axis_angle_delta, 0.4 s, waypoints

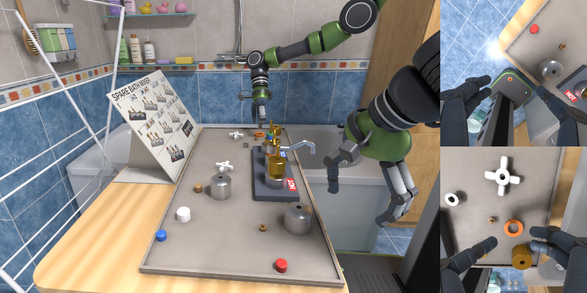R 522 -289 58, 0 -3 -100, 15 -99 3, 47, tips 0 -32 129, 12 31 131, -12 31 130. L 380 293 143, 0 0 -100, 61 -79 0, 74, tips 0 46 145, 12 -45 146, -12 -45 147. Base. Camera 567 650 406, 11 -90 -43, -99 -11 -3

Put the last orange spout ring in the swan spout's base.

right position: -0.4 0.3 -5.0; rotation: -0.26 0.15 -0.96 1.1; gripper: 4.7; thumb: 0.0 -0.1 0.0; index: 0.0 0.0 0.0; middle: 0.0 0.0 0.0
left position: 0.0 0.0 0.0; gripper: 7.4; thumb: 0.0 0.0 0.0; index: 0.0 0.0 0.0; middle: 0.0 -0.1 0.0
base: 0.0 0.0 0.0
